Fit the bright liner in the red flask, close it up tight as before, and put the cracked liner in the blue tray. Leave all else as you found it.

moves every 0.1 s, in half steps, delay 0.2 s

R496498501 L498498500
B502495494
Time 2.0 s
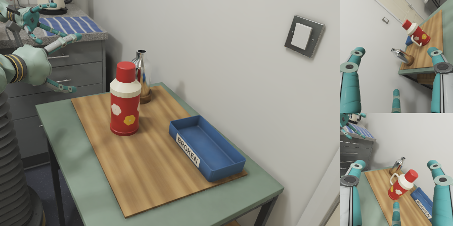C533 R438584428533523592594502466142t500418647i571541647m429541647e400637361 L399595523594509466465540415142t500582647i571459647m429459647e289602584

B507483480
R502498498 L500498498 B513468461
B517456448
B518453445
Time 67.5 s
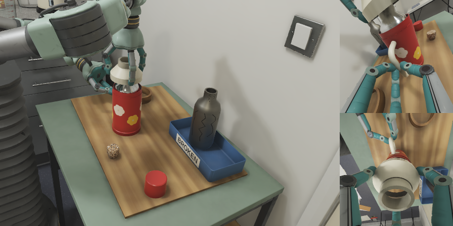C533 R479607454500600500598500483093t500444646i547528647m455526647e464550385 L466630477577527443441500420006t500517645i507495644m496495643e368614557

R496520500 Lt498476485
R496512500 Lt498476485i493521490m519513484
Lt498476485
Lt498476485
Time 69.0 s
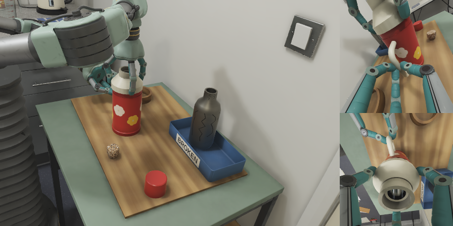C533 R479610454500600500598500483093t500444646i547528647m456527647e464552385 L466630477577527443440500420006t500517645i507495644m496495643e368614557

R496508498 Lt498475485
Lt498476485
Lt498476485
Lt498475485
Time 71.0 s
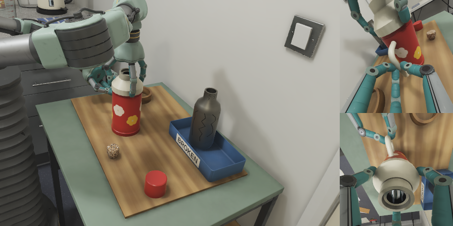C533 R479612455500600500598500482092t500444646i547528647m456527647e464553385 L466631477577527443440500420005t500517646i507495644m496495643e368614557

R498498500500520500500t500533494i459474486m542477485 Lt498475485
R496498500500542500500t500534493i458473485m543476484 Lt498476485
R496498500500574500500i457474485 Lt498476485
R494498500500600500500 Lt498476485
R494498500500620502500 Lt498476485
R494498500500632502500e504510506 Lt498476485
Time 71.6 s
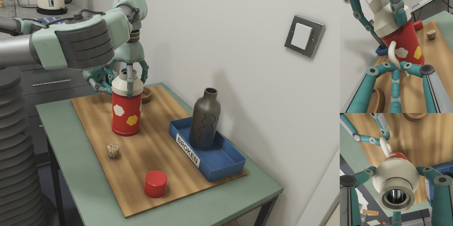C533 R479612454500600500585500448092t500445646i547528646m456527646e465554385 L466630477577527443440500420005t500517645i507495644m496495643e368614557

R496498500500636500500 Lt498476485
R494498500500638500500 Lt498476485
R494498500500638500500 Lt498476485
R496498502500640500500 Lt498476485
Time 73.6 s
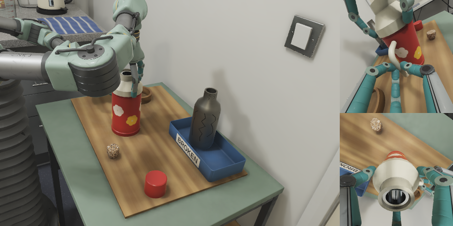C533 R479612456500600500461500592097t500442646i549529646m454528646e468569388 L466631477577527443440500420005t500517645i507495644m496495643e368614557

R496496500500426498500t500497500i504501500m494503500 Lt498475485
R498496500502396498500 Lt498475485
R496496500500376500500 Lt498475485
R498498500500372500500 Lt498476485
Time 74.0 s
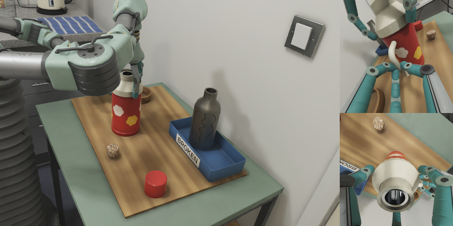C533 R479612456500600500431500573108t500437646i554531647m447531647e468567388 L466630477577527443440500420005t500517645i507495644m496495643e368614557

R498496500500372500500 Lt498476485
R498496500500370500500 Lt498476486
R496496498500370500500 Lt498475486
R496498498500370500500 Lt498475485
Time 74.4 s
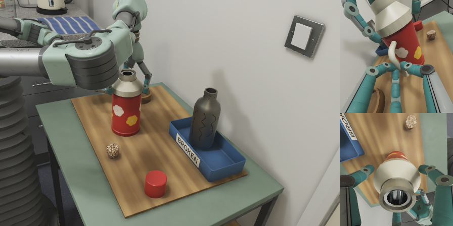C533 R479612456500600500401500514108t500438646i554531647m447531647e467563387 L466630477577527443440500420005t500518645i507495644m496495643e368614557

R496498500500370500500 Lt498475485
R496496500500370500500 Lt498475485
R496496500502370500500 Lt498475485
R496496500502372500500 Lt498475485
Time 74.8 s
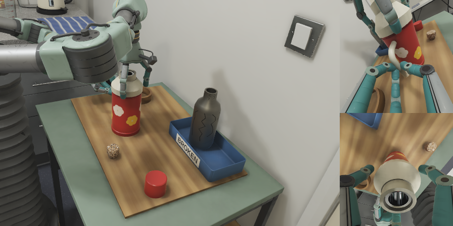C533 R479613455500600500427499432108t500438646i554531647m447531647e466560387 L466630477577527443440500420005t500518645i507495644m496495643e368614557

R496498498500370500500 Lt498475485
R498496500500370498500 Lt498475485
R496496500500370500500 Lt498475485
R498496500500370500500 Lt498475485
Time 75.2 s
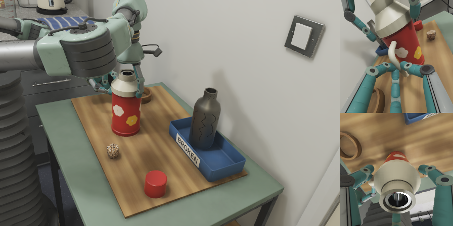C533 R479613455500600500486500401108t500438646i554531647m447531647e466557386 L466630477577527443440500420005t500517645i507495644m496495643e368614557

R496496500500370500500 Lt498475485
R496498500500370500500 Lt498475485
R496496500500370500500 Lt498475485
R496498500500374500500t500508500i496498500m504497500 Lt498475485
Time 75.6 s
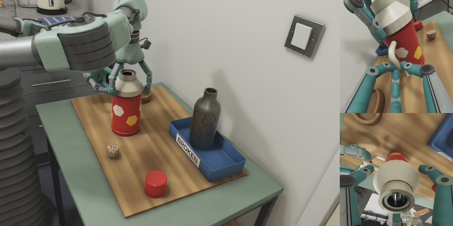C533 R479612455500600500568500427108t500438646i554531647m447531647e465554386 L466630477577527443440500420005t500518645i507495644m496495643e368614557

R498496500500390500500t500509500i496497500 Lt498475485
R496496500500410500500t500507500i496497500m504497500 Lt498475485
R498496500500444500500t500499500i496497500m504497500 Lt498475485
Rt500496500i495498500m505497500 Lt498475485
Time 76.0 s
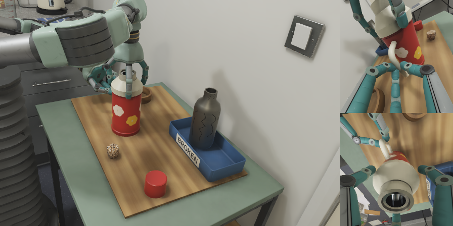C533 R479612455500600500599500486099t500444646i550529647m450529646e464552386 L466630477577527443440500420005t500518645i507495644m496495643e368614557

Rt500496500i495498500m501500500 Lt498475485
Rt500504500i493496500m508497500 Lt498475485
Rt500520499i476486497m525487497 Lt498475485
Rt500533495i461478489m540478489 Lt498475485
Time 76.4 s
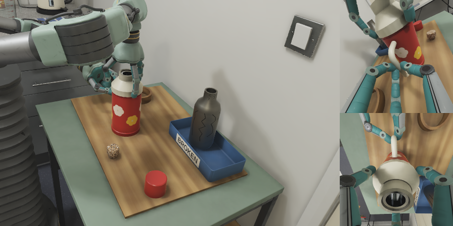C533 R479612455500600500600500498098t500441646i548528646m451527646e464552386 L466631477577527443440500420005t500518645i507495644m496495643e368614557

R496498500500512500500t500536493i456475484m545475484 Lt498475485
R496498500500538500500m544475485 Lt498475485
R496498500500570500500 Lt498475485
R496498500500604500500 Lt498475485
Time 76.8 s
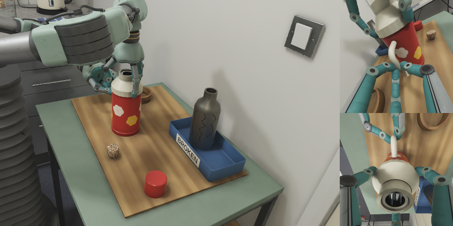C533 R479612455500600500600500491092t500445646i546526647m453527646e464552386 L466631477577527443440500420005t500517645i507495644m496495643e368614557

R496498500500624500500i456476485 Lt498475485
R496498498500636500500 Lt498475485
R496498498500638500500 Lt498475485
R496498500500638498500 Lt498475485
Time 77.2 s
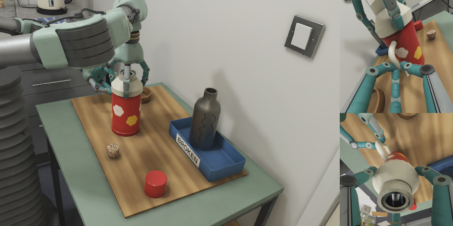C533 R479613455500600500572500430092t500445646i546526647m453527646e465554386 L466631477577527443440500420005t500517645i507495644m496495643e368614557

R496498500500638500500 Lt498475485
R498498500500638500500 Lt498475485
R498498500500640500500t500533494i456477485 Lt498475485
R496498500498640500500 Lt498475485
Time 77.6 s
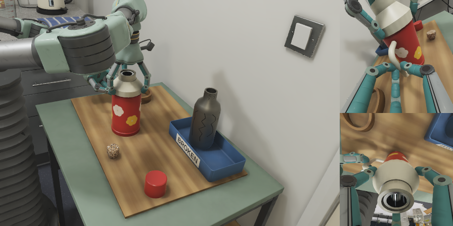C533 R479613455500600501508501400092t500445646i546526647m453527646e466557385 L466631477577527443440500420005t500517645i507495644m496495643e368614557

R496498500498640500500 Lt498476485
R496498500498638500500 Lt498475485
R496498500498638500500 Lt498475485
R496498500498638498500 Lt498476486
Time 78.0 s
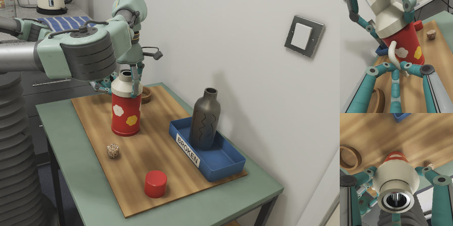C533 R479613455499600500424500435092t500445646i546527647m453527646e466561385 L466631477577527443440500420005t500517645i507495644m496495643e368614557

R496498500498638498500 Lt498476486
R496498500498638500500 Lt498476485
R498498500500638500500 Lt498475485
R498498502500640500500 Lt498475485
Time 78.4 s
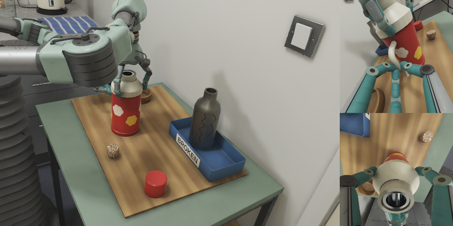C533 R479613455500600500400500502092t500445646i546527647m453527646e467564386 L466630477577527443440500420005t500517645i507495644m496495643e368614557

R498498502498634500500t500519498i474487495m526485495 Lt498476486
R498498502498622500500t500502500i497499500m503498500 Lt498476486
R498498502498596500500t500499500i501501500m499501500 Lt498476486
R496498500500558500500t500497500i502501500m498501500 Lt498475485
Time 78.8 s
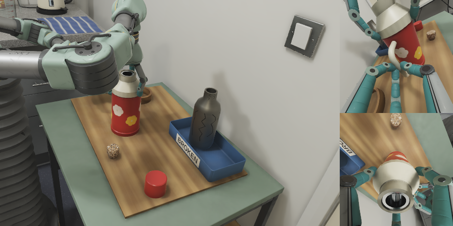C533 R479613455500600500434499575093t500445646i546527647m453527646e468568387 L466630477577527443440500420005t500517645i507495644m496495643e368614557

R496498500500516500500t500496500i502501500m497501500 Lt498475485
R496496500500478500500t500494500i504504500m494502500 Lt498476486
R498496500498442500500i505504500 Lt498476486
R498496500500406500500t500497500i504503500m497502500 Lt498476485
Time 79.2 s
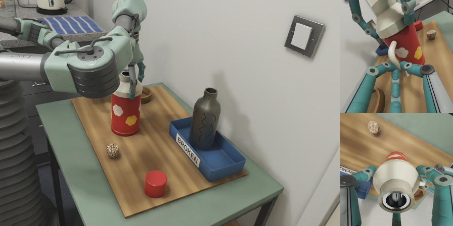C533 R479613455500600500461500592100t500441646i550528647m450529646e468569387 L466630477577527443440500420005t500517645i507495644m496495643e368614557

R496496500500380500500i502501500m499501500 Lt498475485
R496496500502366500500 Lt498475485
R496496500500362498500t500501500 Lt498476486
R498498500500362498500 Lt498476486
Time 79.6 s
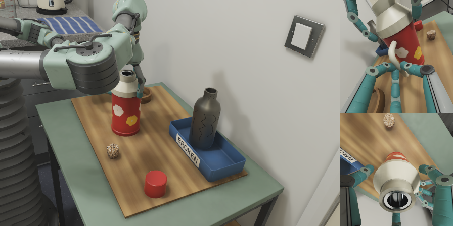C533 R479613455499600500412500548109t500437646i554531647m446531646e467566386 L466630477577527443440500420005t500517645i507495644m496495643e368614557

R496498500500362498500 Lt498476485
R496498500500362500500 Lt498475485
R496496500500362500500 Lt498475485
R498496500500362500500 Lt498476486
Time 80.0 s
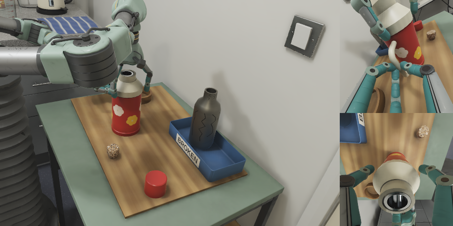C533 R479613455500600500405500467108t500438646i554531647m446531646e467562386 L466630477577527443440500420005t500517645i507495644m496495643e368614557

R498496500500362500500 Lt498476485
R498496500500362500500 Lt498476485
R496496500500362500500 Lt498475485
R498496500500362500500 Lt498475485
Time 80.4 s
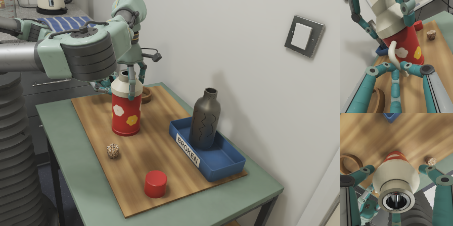C533 R479613455500600500461500408108t500438646i554531647m446531646e466558386 L466630477577527443440500420005t500518645i507495644m496495643e368614557

R496498500500362500500 Lt498476486
R498498500500362500500 Lt498476486
R496498500500362500500 Lt498476486
R498496500500362500500 Lt498475485
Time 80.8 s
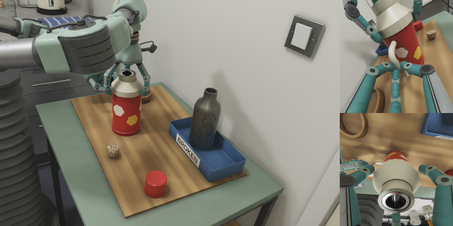C533 R479613455500600500532500405108t500438646i554531647m446531646e465555386 L466630477577527443440500420005t500517645i507495644m496495643e368614557

R496496500500362500500 Lt498475485
R496496500500362500500 Lt498475485
R496496500500370500500t500505500i496497500m505497500 Lt498476486
R498496500500388500500 Lt498476486
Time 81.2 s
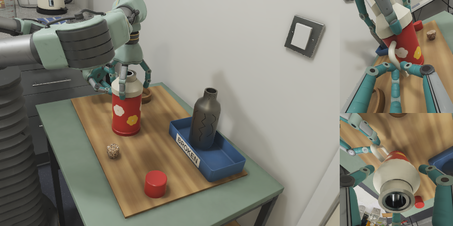C533 R479613455500600500592500460108t500438646i554531647m446531646e464553386 L466630477577527443440500420005t500517645i507495644m496495643e368614557

R498498500500418500500i496497500 Lt498476485
R498498500500454500500i496498500m505497500 Lt498475485
Rt500501500i495498500m505497500 Lt498475485
R496496500t500502500i499500500m501500500 Lt498476485
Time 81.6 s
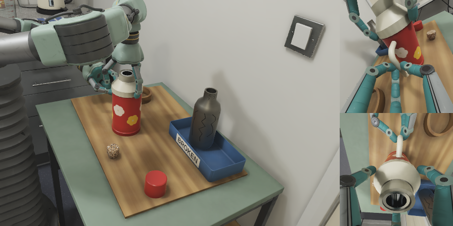C533 R479613455500600500598500522099t500443646i551529647m451528646e464551386 L466630477577527443440500420005t500518645i507495644m497495643e368614557

Rt500503500 Lt498476485
Rt500504500 Lt498476485
R496496500500512500500i494496500m506497500 Lt498475485
R496496502500536500500t500516499i476486497m524486497 Lt498475485
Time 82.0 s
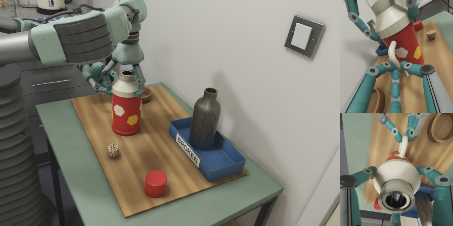C533 R479613455500600500597500526097t500445646i550530646m451528646e464551386 L466630477577527443440500420005t500518645i507495644m497495643e368614557

R496498502500566500500t500529495i461477490m539477489 Lt498475485
R496498502500596500500t500535493i455475486m544474485 Lt498476486
R496498502500616500500 Lt498476486
R496498502500628498500m543476485 Lt498475485
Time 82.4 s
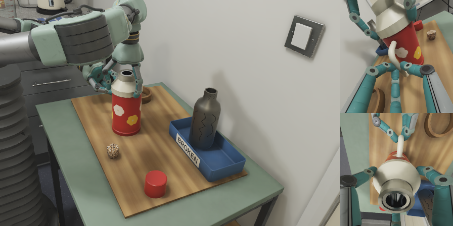C533 R479613455500600500600500494092t500446646i548528646m454526646e464552386 L466631477577527443441500420005t500517645i507495644m497495643e368614557

R498498502500630498500 Lt498475485
R498496502500630498500 Lt498475485
R498496502500630500500 Lt498475485
R498496502500630500500 Lt498475485
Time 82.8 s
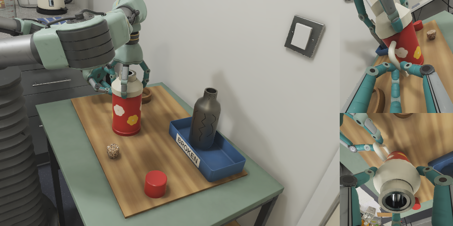C533 R479613455500600500574500433092t500447646i548528646m454526646e465555386 L466631477577527443441500420005t500517645i507495644m496495643e368614557

R498496502498630498500 Lt498475485
R498496502498630498500 Lt498476486
R498496502498630498500 Lt498476486
R500496502498630500500 Lt498476485
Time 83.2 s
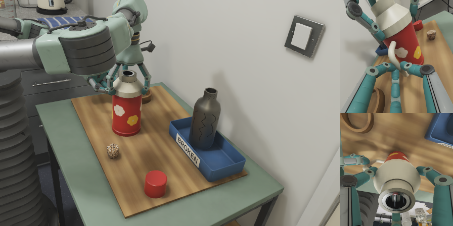C533 R479614455499600501505501400092t500447646i548528646m454526646e466558386 L466631477577527443440500420005t500517645i507495644m496495643e368614557

R500496500498630500500 Lt498475485
R500496500498630500500 Lt498475485
R498498500498628498500 Lt498475486
R498498498498628498500 Lt498476486
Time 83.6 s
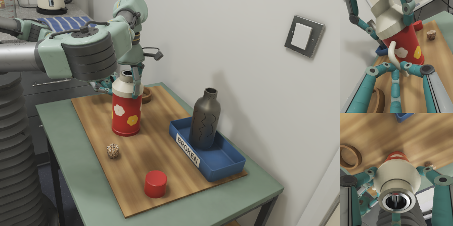C533 R479614456499600501426500432092t500447646i548528646m454526646e466561386 L466630477577527443440500420005t500517645i507495644m496495643e368614557

R498498498498630500500 Lt498476485
R498498498498630500500 Lt498475485
R498498498498626500500 Lt498475485
R498498498498616500500 Lt498475485
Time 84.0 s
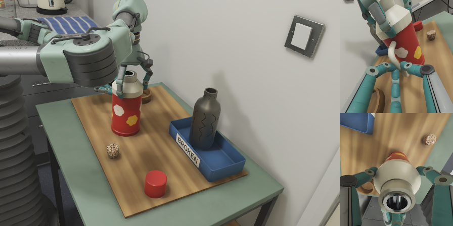C533 R479614455500600501400500503092t500447646i548528646m454527646e467564386 L466630477577527443440500420005t500518645i507495644m496495643e368614557

R498498498498604500500 Lt498475485
R498498500498590500500 Lt498475485
R498498500500576500500 Lt498475485
R500496500500564500500i453477486m541472485 Lt498475485
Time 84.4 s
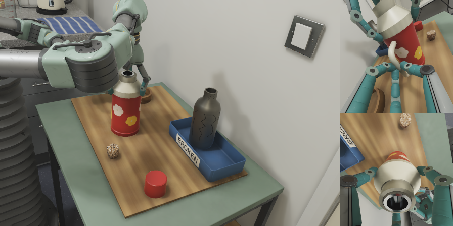C533 R479614455500600500419500558092t500448646i549528646m455528646e468567387 L466630477577527443440500420005t500517645i507495644m497495643e368614557

R500496498500552500500 Lt498475485i492521489
R500496498500544500500i450480485m537470485 Lt498474484
R498496500500538500500 Lt498475484
R498496500500532500500 Lt498474484
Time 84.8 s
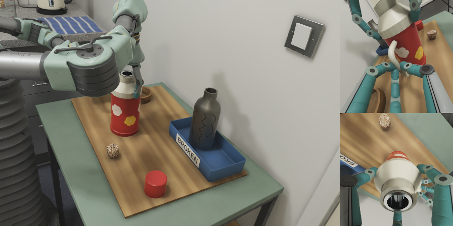C533 R479614455500600500444500583092t500448646i552526647m458529646e468569387 L467630477577527443441500420006t500517645i508495645m497495643e368614557

R500496500500526500500i448482485m535469485 Lt498475483i491523488
Ri447484485m533468486 Lt498475484
Ri446485485m532466486 Lt498476484
Lt498476485
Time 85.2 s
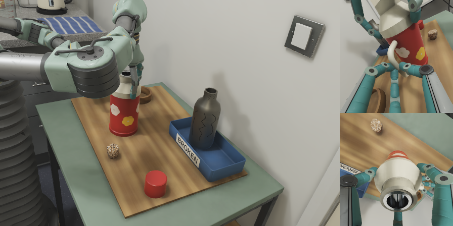C533 R479614455499600500458500591092t500448646i554525646m460530646e468569387 L467630477578527443441500419006t500514644i508492645m497493643e368614557

Ri445486485m531465486 Lt498477485i490525487
Lt498477485
R504498502500500498500i445488485m531464486 Lt498477485
R504498502500486498500 Lt498477485
R504498502500476498500t501519498i467488496m522483495 Lt498477485
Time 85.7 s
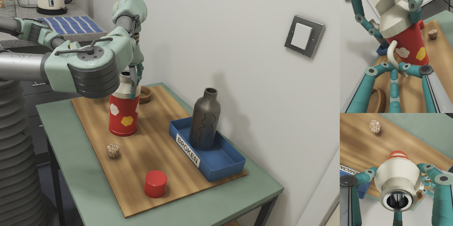C533 R479614455499600500458500591092t500447646i554525646m459530646e468569387 L467630477578527443441500419006t500514644i508492646m498492643e368614557

R504498502502474498500t500502500i498498500m503499500 Lt498477485i490525486
R502498502502478498500t500499500i504498500m502502500 Lt498478486
Rt500497500i504499500m501502500 Lt498480488
R498492502t500497500i504500500m499502500 Lt498479487i490524487
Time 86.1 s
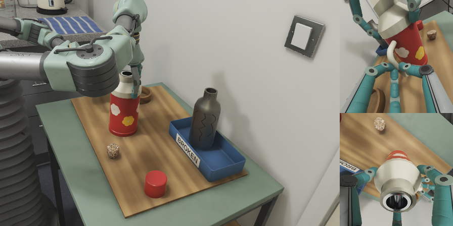C533 R479614455500600500444500583096t500446646i554528646m457530647e468569387 L466630476577527443441500420006t500515644i508493645m497493643e368614557

R498478500t500492500i505502501m492505500 Lt498478488
R496456500t500490500i507505500m488504500 Lt498478487
R496426500t500492500i505507500m489502500 Lt498478487
R494406498500498500500i500504500 Lt498478487
